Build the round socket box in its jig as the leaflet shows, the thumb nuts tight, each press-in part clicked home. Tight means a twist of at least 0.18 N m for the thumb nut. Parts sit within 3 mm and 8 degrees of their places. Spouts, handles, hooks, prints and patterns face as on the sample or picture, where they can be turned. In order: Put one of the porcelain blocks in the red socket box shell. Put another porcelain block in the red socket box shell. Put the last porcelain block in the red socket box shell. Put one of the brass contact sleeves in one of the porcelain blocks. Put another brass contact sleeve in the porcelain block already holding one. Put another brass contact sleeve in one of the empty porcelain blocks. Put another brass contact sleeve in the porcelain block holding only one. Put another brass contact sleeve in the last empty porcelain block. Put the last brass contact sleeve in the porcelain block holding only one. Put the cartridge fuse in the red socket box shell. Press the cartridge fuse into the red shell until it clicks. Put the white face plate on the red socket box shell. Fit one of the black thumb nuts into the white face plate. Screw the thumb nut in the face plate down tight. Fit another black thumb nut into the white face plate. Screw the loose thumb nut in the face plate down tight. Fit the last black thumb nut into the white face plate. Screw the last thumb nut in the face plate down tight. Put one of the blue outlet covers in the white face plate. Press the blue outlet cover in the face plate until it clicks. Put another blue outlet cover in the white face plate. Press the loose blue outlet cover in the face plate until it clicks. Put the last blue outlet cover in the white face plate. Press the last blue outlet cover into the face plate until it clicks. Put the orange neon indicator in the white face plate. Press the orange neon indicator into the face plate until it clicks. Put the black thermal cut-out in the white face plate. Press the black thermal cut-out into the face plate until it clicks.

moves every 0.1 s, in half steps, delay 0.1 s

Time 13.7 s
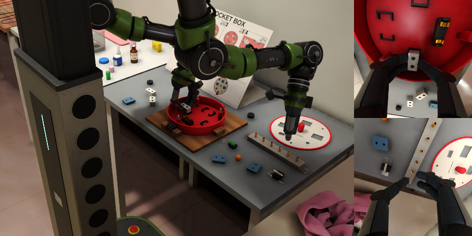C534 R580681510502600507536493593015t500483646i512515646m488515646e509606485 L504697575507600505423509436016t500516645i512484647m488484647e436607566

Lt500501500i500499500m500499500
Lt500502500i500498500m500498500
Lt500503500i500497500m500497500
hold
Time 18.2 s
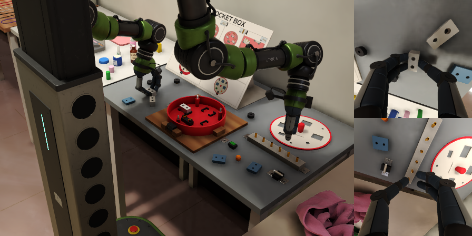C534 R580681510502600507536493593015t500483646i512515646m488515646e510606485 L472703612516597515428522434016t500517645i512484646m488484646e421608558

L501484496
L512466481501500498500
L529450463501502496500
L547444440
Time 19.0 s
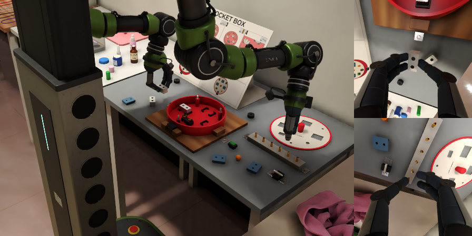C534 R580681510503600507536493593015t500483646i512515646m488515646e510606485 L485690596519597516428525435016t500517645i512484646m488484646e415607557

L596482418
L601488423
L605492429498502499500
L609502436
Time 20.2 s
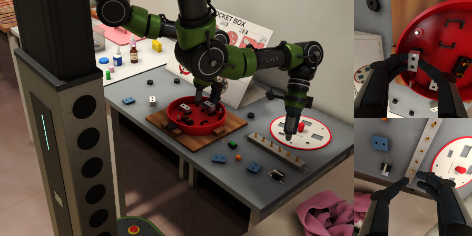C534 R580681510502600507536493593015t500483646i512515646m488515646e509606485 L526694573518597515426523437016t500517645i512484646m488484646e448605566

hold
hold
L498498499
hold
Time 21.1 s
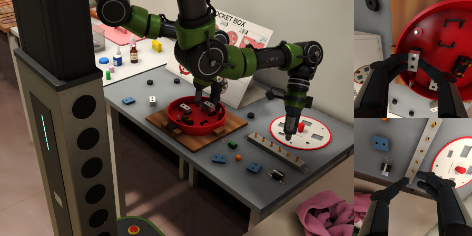C534 R580681510503600507536493593015t500483646i512515646m488515646e509606485 L525695573517598514425522437016t500517645i512484646m488484646e448605566

L496510499
L496510499
L498510499
hold
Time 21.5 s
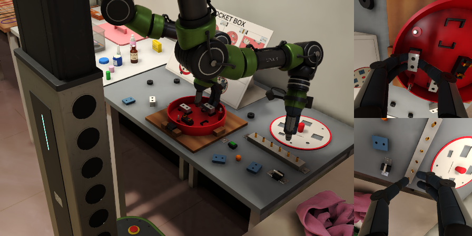C534 R580681510502600507536493593015t500483646i512515646m488515646e509606485 L525697573515598511425519437016t500517645i512484646m488484646e451604567

hold
L497500501
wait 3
Lt500494498i500505499m500504499
Lt500498500i500502500m500502500
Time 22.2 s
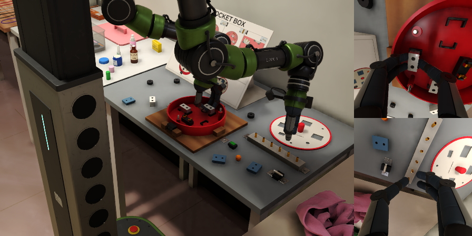C534 R580681510502600507536493593015t500483646i512515646m488515646e509606485 L525697573515598511425519437016t500517645i512484646m488484646e452604567

Lt500501500i500499500m500499500
Lt500502500i500498500m500498500
Lm500498500
Lt500501500
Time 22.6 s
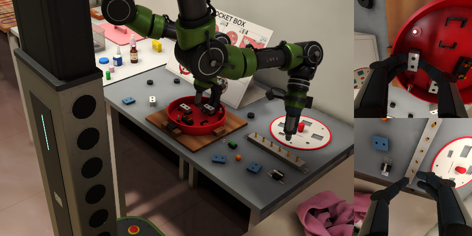C534 R580681510502600507536493593015t500483646i512515646m488515646e509606485 L525697573515598511425519437019t500519645i512483647m488482647e452604567

L498498499t500501500i500498500
L498492499t500501500m500499500
L498484499t500501500
L498474499t500501500m500499500
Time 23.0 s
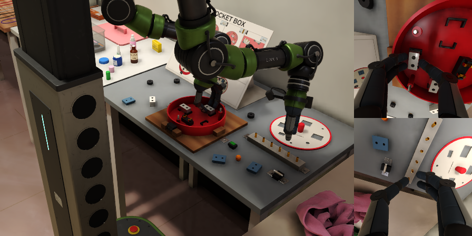C534 R580681510502600507536493593015t500483646i512515646m488515646e509606485 L525697573515598512425519437022t500520645i512480647m488481647e452604567

L492466498500502500500
L465458484503512499500
L433456472503522497500t500504500i500497500m500496500
L399464474504530495500
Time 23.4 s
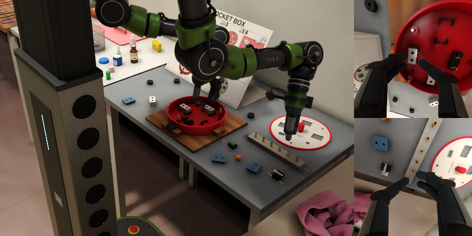C534 R580682510502600507536493593015t500483646i512515646m488515646e509606485 L522690571516598512422520440023t500521645i512480647m488480647e447605566

L380478488503534497500t500503500
L369494510503534499500
L371506528499534502500
L378514545499534504500
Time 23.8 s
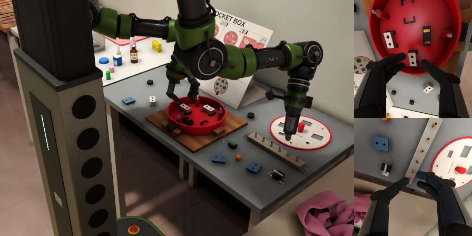C534 R580681510502600507536493593015t500483646i512515646m488515646e509606485 L501687570520598509412522457030t500524645i512477647m488477647e425608564

L388518560498534508500
L398524574498534512500
L412528585499534516500
L436532587498534518500
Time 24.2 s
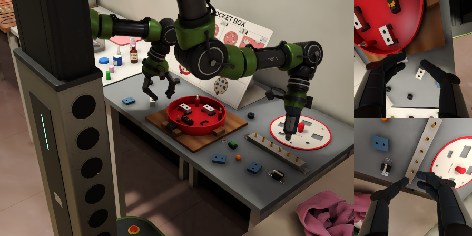C534 R580681510502600507536493593015t500483646i512515646m488515646e510606485 L481691582517599503404517477030t500524645i512477647m488477647e411607559

L460532579500530519500
L481524553500520513500
L494516525502510507500
hold
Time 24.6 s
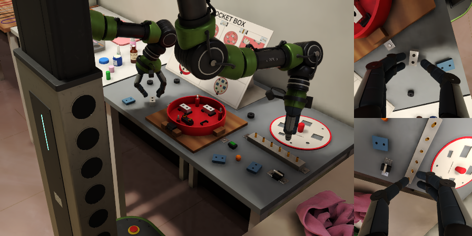C534 R580681510502600507536493593015t500483646i512515646m488515646e510606485 L474696594508600500401508493030t500524645i512477647m488477647e416607558

hold
L498500499
hold
hold
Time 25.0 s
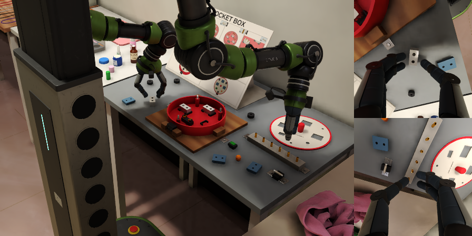C534 R580681510503600507536493593015t500483646i512515646m488515646e509606485 L474696595507600501400507494030t500524645i512477647m488477647e416607559

hold
hold
hold
L498508499
L498518499
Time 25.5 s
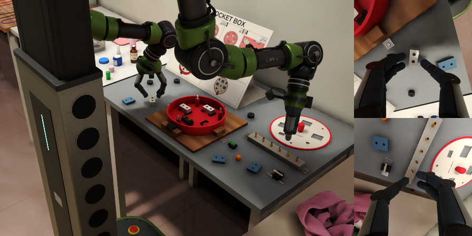C534 R580681510502600507536493593015t500483646i512515646m488515646e510606485 L474697595507600501400507494030t500524645i512477647m488477647e417607559

L500524500
L500524500t500496500i500505500m500505500
L500518500t500495500i500506500
L498512499t500495500m500505500
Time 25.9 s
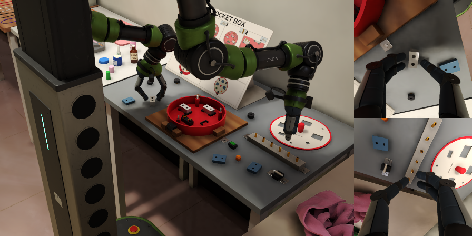C534 R580681510503600507536493593015t500483646i512515646m488515646e510606485 L475700595507600501400507494029t500524645i512478647m488477647e418607560

Lt500495500i500506500m500505500
Lt500495500i500506500m500505500
Lt500495500i500506500m500505500
Lt500498499i500502499m500501499
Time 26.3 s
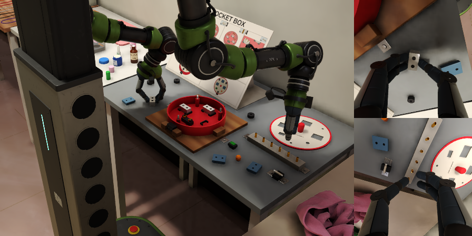C534 R580681510503600507536493593015t500483646i512515646m488515646e510606485 L475702595507600501400507494017t500518646i512484647m488483647e419608560

Lt500495498i500504498m500504498
Lt500492497i500507497m500506498
Lt500491497i500508497m500507498
R497498501
R494496517 L499494497i500508497
R492496537 L499484496t500491497
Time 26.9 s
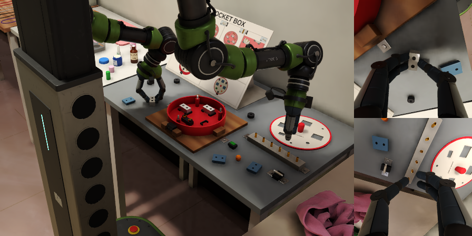C534 R580681510502600507536493593015t500483646i512515646m488515646e510606485 L475702595507600501400507494016t500517645i512485647m488484647e419608560

R490512562500498500500 L506462483500492494500
R487532578 L515442467500482487500
R487550572 L535434444501474485500
R488552555 L556440426501472485500
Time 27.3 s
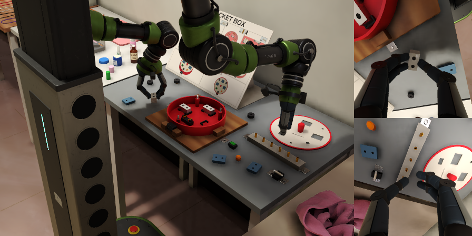C534 R579685522502600506535493593015t500483646i512515646m488515646e513606488 L476695591512599502402512487015t500517645i512485647m488484647e415607558

R492538531 L574452415500472487500
R496522511 L583464411501472490500
L589476413500472494500
L593484414499472496500
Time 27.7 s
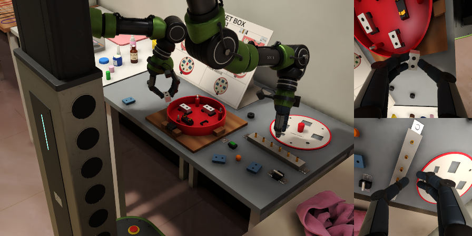C534 R578691527502600506535493593015t500483646i512515646m488515646e517604493 L490686576518598506406519470015t500517645i512485647m488484647e413607561

L598492418497470501500
L602500419497470503500
L606510425494470506500
L604520433492470510500
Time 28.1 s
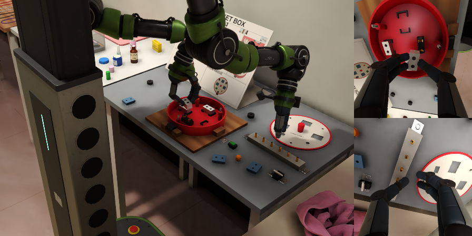C534 R578692527502600506535493593015t500483646i512515646m488515646e517604493 L507685561516598509413518454015t500517645i512485647m488484647e427608564

L589534447492470512500
L567544463492472512500
L536536480493482508500
L513520492
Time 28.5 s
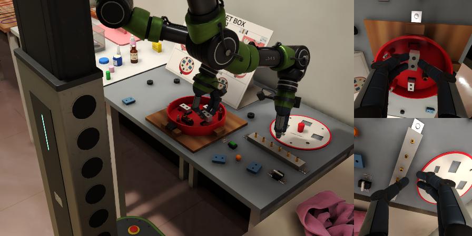C534 R578692527502600507535493593015t500483646i512515646m488515646e517604493 L523692552507600506422509438015t500517645i512485647m488484647e450605563

hold
hold
hold
hold
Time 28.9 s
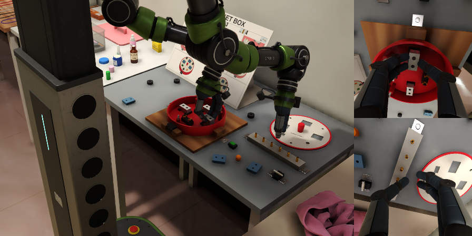C534 R578692527502600507535493593015t500483646i512515646m488515646e516604493 L523694552506600505423508437015t500517645i512485647m488484647e454604563

hold
hold
hold
hold
hold
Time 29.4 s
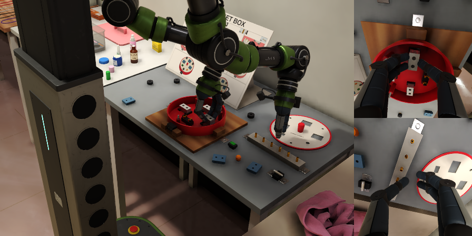C534 R578692527502600507535493593015t500483646i512515646m488515646e517604493 L524694552506600505423508437015t500517645i512485647m488484647e454604563

hold
hold
R497498501
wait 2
L497504501498496499500
L499508504497492501500
L499510504
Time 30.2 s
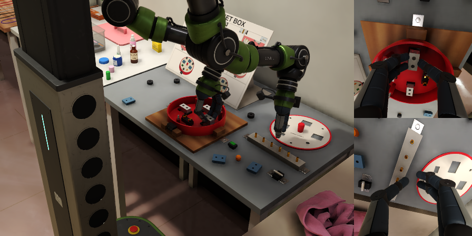C534 R578692527502600507535493593015t500483646i512515646m488515646e517604493 L523694552506600505424507436015t500517645i512485647m488484647e454604563

L499508502
L498510499
L498512499
hold
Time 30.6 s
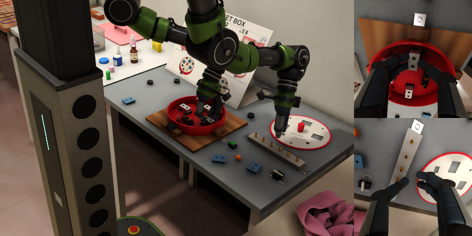C534 R578692527502600507535493593015t500483646i512515646m488515646e517604493 L524696552505600504425506434015t500517645i512485647m488484647e455603563

hold
hold
L496502499
L496504499t500493497i500506498m500505498
Lt500498499i500502499m500502499
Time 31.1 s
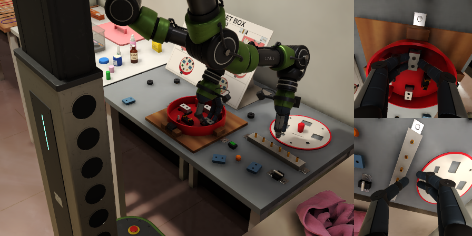C534 R578692527502600507535493593015t500483646i512515646m488515646e517604493 L524698552505600504425506434015t500517645i512485647m488484647e456603563

Lt500501500i500499500m500499500
Lt500502500i500498500m500498500
Lt500503500i500497500m500496500
Lt500503500i500497500
Lt500502500i500497500m500498500
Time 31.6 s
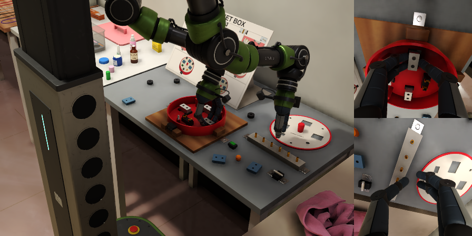C534 R578692527502600507535493593015t500483646i512515646m488515646e517604493 L523698552505600504425506434021t500520645i512482647m488481647e456603563

hold
R496496501
R486488506503500499500 L497492501
R468480513507500498500 L497482501
R444484524508500496500 L498472499
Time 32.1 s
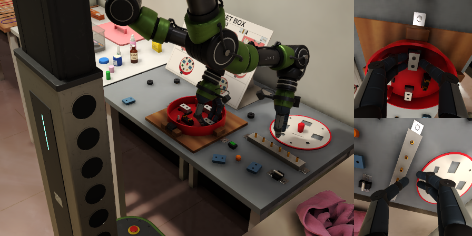C534 R577691527503600507535493593015t500483646i512515646m488515646e516604493 L524698552505600504425506434024t500522645i512480647m488480647e456603563

R427496531508500496500 L494466504500498500500
R429516530509500497500 L479460527500488500500
R444528524509500497500 L461458557500476500500t500504500i500496500m500496500
R466526514 L441468584500468500500
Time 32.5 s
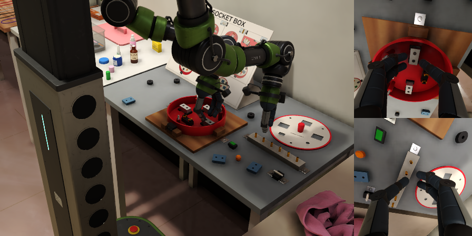C534 R566690532505599512535487593015t500483646i512515646m488515646e507606488 L523692553505600504427506432024t500522645i512480647m488480647e452604563

R484516505 L433482598500464500500m500496500
L428494605500464500500
R498502499 L428500607502464501500
L428504607502464501500
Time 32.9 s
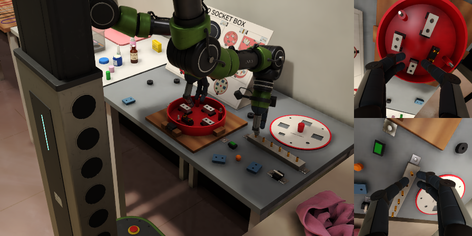C534 R562694534506599514535485592015t500483646i512515646m488515646e506607487 L512688570504600504443506418032t500525646i512476647m488476647e438607566

L426506604502464501500
L426508604502464501500
L426512604502466501500
L428514607502466501500
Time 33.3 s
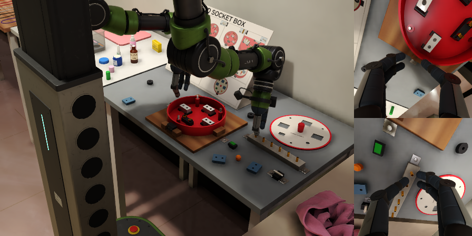C534 R562694534506599514535484592015t500483646i512515646m488515646e506607487 L499689590503600505463506407032t500526646i512476647m488476647e430608566

L428516607502466501500
L428516605502464501500
L428518605504464501500
L430522606504464501500
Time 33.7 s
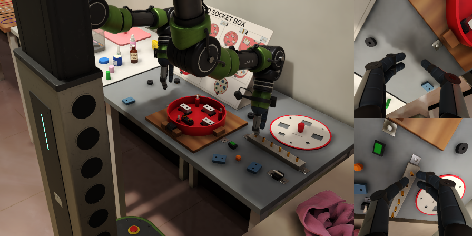C534 R562694534506599514535485592015t500483646i512515646m488515646e506607487 L486692609502600505484506401032t500526646i512476647m488476647e429608566

L431526602502464501500
L442528588502464501500
L455528567502468501500
L473518539501478503500
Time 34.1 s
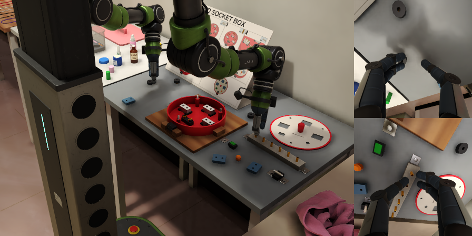C534 R562694534506599514535485592015t500483646i512515646m488515646e506607487 L474696628500600506507506400032t500526646i512476647m488476647e431607573

hold
hold
hold
hold
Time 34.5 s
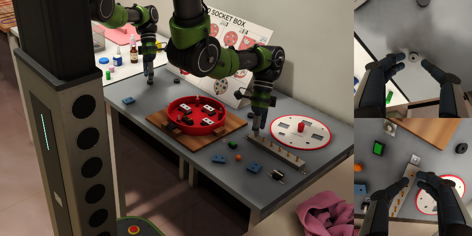C534 R562694534506599514535485593015t500483646i512515646m488515646e506607487 L470699633499600506517506402032t500526646i512476647m488476647e432607576

hold
hold
R501500498 L500500500
hold
hold
